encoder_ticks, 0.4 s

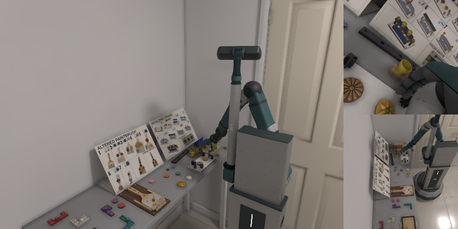R joints -82 18 136 -11 0, 109 441 50, 0 0 -100, 14 99 0, 49, tips 15 16 124, 21 78 126, 4 82 125. Torso joints 614. Base. Camera -1174 -308 870, 73 59 -33, 62 -78 -3
1119,2249,3597,1922,2048,49,15,16,124,21,78,126,4,82,125,614,0,0,2048

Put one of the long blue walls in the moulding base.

1119,2230,3594,1945,2049,48,15,15,124,21,78,126,4,78,125,613,0,0,2048
